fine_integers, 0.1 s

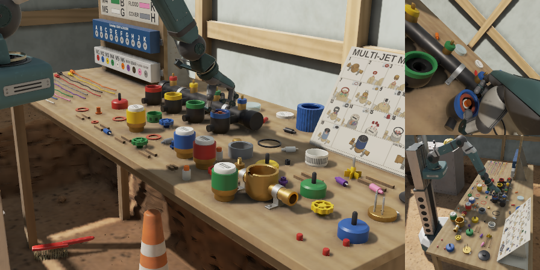R 665 -163 64, 0 0 -100, 96 -28 0, 27, tips 16 18 107, 16 75 107, 6 45 64. Base. Camera -555 -1088 504, 73 60 -32, 63 -77 1
66492,-16297,6351,-25160,-18796,10,2660,1611,1849,10667,1642,7550,10724,610,4468,6430,0,0,0

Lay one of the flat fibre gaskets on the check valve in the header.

66340,-16303,9027,-25159,-18797,12,3024,1497,1526,10672,1644,7732,10722,610,4368,6779,0,0,0
